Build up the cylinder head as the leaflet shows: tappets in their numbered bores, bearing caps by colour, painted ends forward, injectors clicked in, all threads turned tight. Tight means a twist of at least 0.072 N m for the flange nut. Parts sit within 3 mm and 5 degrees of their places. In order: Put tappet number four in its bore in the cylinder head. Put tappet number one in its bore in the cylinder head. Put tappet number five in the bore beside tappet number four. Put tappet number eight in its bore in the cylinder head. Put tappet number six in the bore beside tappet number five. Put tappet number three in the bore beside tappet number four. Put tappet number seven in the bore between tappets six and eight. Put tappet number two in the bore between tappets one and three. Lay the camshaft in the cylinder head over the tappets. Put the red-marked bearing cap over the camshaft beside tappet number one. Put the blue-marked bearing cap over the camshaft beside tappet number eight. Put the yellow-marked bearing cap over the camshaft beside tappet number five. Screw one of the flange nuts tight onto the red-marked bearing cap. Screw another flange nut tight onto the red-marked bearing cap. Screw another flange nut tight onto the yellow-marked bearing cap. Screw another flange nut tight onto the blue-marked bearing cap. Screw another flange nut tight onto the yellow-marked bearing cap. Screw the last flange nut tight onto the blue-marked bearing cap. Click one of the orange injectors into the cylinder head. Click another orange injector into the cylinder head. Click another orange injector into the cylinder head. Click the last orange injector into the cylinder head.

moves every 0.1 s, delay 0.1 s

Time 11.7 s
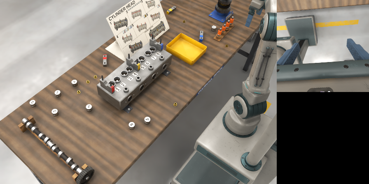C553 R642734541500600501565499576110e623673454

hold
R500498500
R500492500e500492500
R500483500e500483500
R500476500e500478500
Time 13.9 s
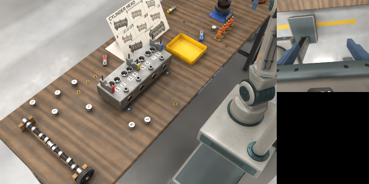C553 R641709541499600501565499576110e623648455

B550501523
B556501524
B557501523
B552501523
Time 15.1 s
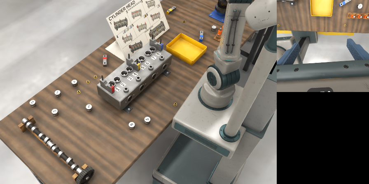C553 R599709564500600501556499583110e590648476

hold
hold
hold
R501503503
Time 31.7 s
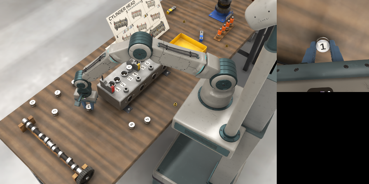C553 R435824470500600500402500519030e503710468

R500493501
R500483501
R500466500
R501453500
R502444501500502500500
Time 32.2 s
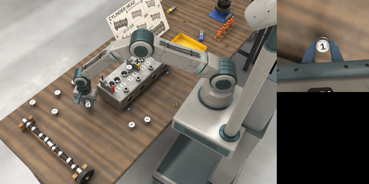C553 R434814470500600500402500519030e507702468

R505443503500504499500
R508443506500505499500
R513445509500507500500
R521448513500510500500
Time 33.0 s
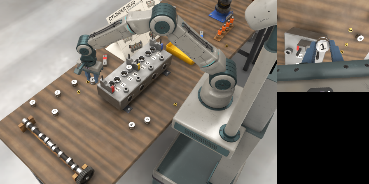C553 R450772480500600500410500544030e530671470

R544498528500520499500
R530518518500515499500
R515533509500509499500
R504540503
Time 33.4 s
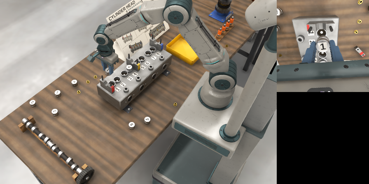C553 R464772489500600500422500563030e536666471

R500537501
R501527500
R501517500
R500507500
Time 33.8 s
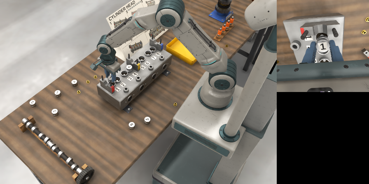C553 R466788490501600500424501566030e530672473

hold
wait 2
R500500500
hold
R500502498
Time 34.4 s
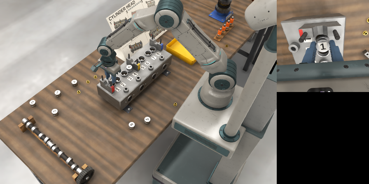C553 R465790490500600500424501565030e529672473

R501503497
R501504498
R500505500
R500506500
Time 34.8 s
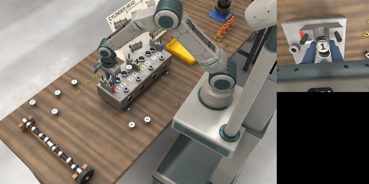C553 R466791489500600500424501565030e528673473

R500506500
R500506500
R500506500
R500506500
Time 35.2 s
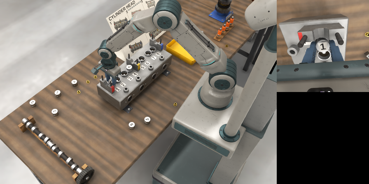C553 R466793489501600500424501565030e527674473

R500506500
R500505500
R500500500
hold
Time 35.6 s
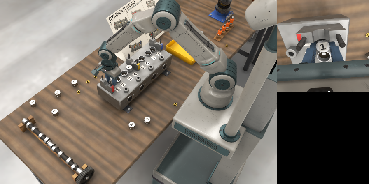C553 R466795489500600500424500565030e527675473

hold
hold
hold
hold
R500500500500500500511
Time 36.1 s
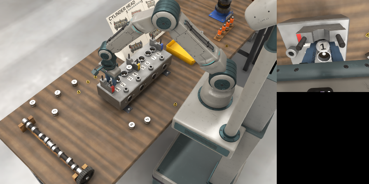C553 R466795489500600500424500565030e527675473

hold
hold
hold
R500498500
R500491500
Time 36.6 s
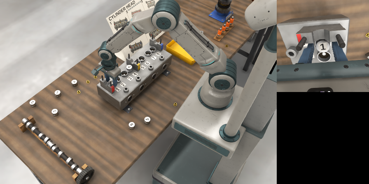C553 R466795489500600500424501565041e527675473

R501483499
R505475497
R511474491500501500503
R525483479
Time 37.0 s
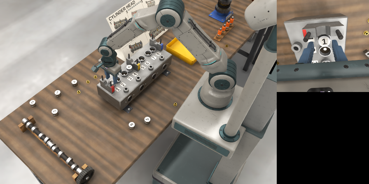C553 R467787488500600500424500566041e530671472

R538495469500500500500
R544504464
R544508464
R543511464
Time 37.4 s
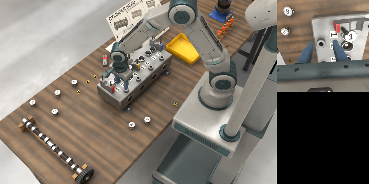C553 R482785475500600500425500566044e540663467

R543514464
R542519465
R540524468
R536531471
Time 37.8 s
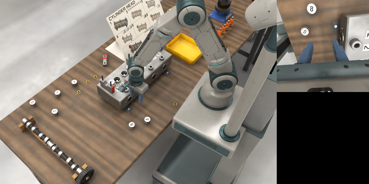C553 R500792460500600500425500566044e546659460

R530536475
R521538482
R512534490
R505525496
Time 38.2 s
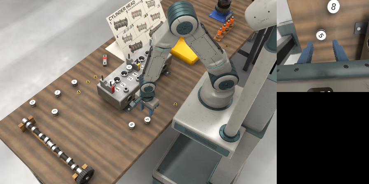C553 R511809450500600500425500566044e536666453

R501515499
R500507500
hold
hold
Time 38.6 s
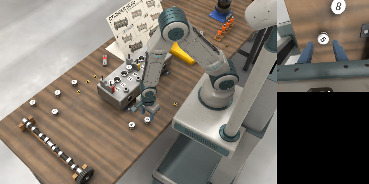C553 R512813450500600500425500566044e532669452

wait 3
R499499500
hold
hold
R501501500
R501507501
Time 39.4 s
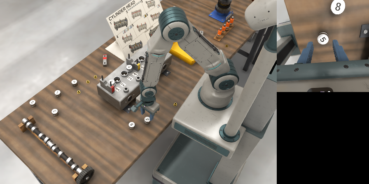C553 R511813450500600500425500566044e532669452

R501514501
R501520501
R501522501
R501518501
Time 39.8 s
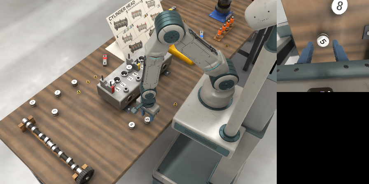C553 R512818450500600500425500566044e527673452

R500511500
R500505500
hold
hold
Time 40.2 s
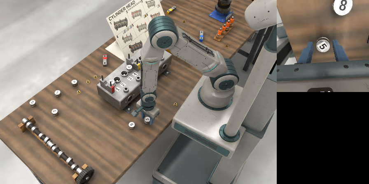C553 R512824450500600500425500566044e523678451

R500500500500500500475
hold
hold
hold
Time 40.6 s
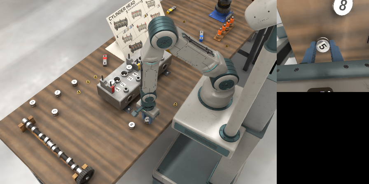C553 R512824450500600500425500566030e523678451

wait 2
R500493501
R500485502
R498473510
R496464520
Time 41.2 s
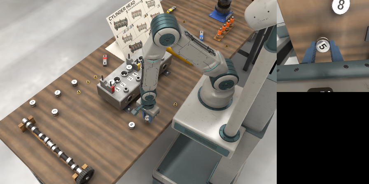C553 R512820451500600500425500566030e525675452

R495458529
R495457534e539471523
R493458538
R492460539
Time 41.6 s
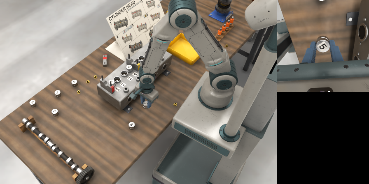C553 R509800465500600500425500566030e544660463

R492462541
R492463542
R492464543
R491466544
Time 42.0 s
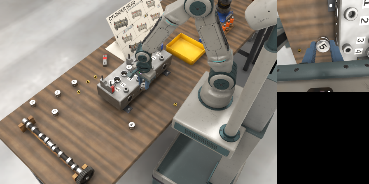C553 R506786481500600500425500566030e554655469

R491468546
R491470547
R491474549
R490480551
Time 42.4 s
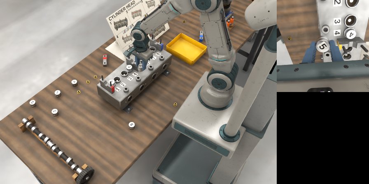C553 R503772500500600500425500566030e561653473

R490491552
R491504549
R493522538
R495537526
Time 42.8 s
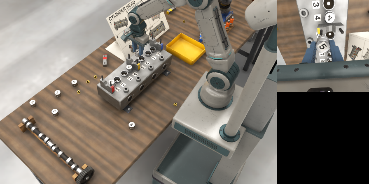C553 R499772523501600500425501566030e555658484

R497541513
R499537505
R500527500
R500517499
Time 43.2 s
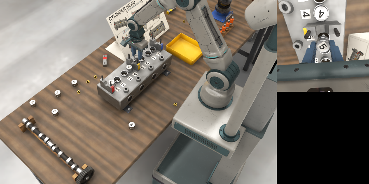C553 R499788527500600500425500566030e547665491

R500507499
hold
hold
R500500500
hold
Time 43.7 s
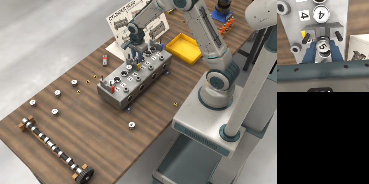C553 R499790526500600500425500566030e546666492

R499501501
R499503502
R500505502
R500505501e496503500
R500505500e496503499
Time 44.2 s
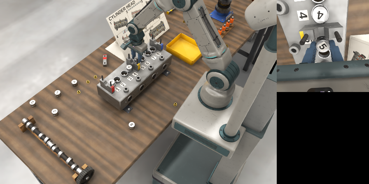C553 R498791527500600500425500566030e545667492

R500505500e497502500
R500506500e497502502
R500506500e497502502
R500506500e497503502
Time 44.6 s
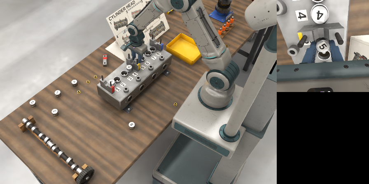C553 R498794527500600500425500566030e544668493

R500506500
R500504500
R500500500
hold
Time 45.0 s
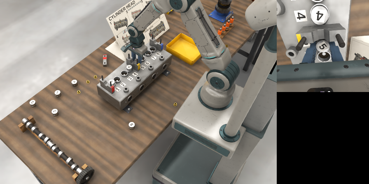C553 R498795527500600500425500566030e543668493

hold
hold
hold
hold
R500500500500500500512
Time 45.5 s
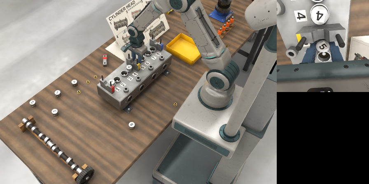C553 R498795527500600500425500566030e543668493

hold
hold
hold
R500497500
R500490500
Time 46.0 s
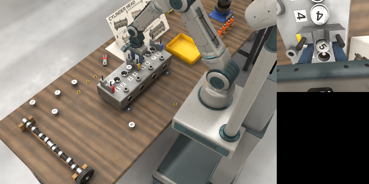C553 R498795527500600500425500566042e543668493

R500480500
R500465500
R500455498
R500457492
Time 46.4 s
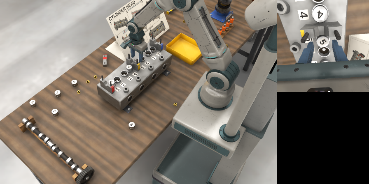C553 R498784527500600500425500566042e550662488

R499470482
R497490465
R496506450500500500503
R496513444
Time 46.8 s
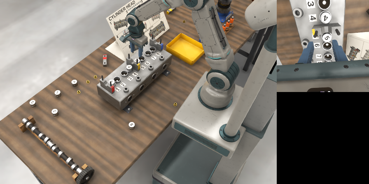C553 R497774516500600500425500566042e554658480

R497515444
R497517446
R496518446
R496519446
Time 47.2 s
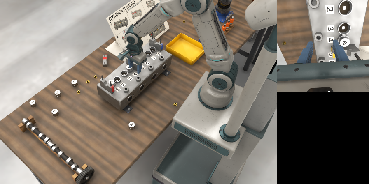C553 R496780496500600500425500566045e552657474

R497520446
R497521447
R496522448
R496524449
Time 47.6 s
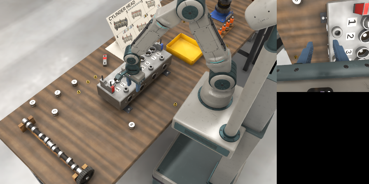C553 R494790470500600500425500566045e544660464

R497527450e477514471
R497531452
R497533458
R498532470
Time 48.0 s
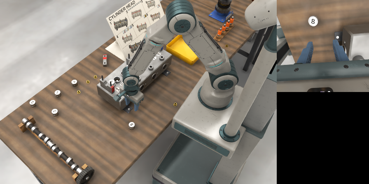C553 R492802449500600500425500566045e533668452

R499528483
R500520493
R500512498
R500505500
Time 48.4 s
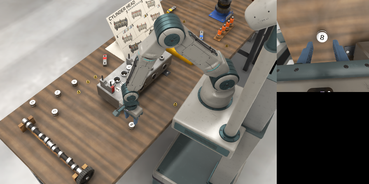C553 R492812443500600500425500566045e527673449

hold
R500500500
hold
R500502500
R500508500
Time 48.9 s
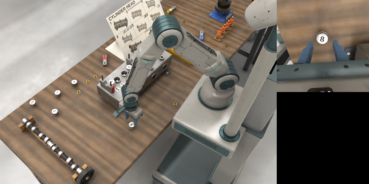C553 R491813442500600500425500566045e526674449

R500514499
R500520499
R501521500
R500516500
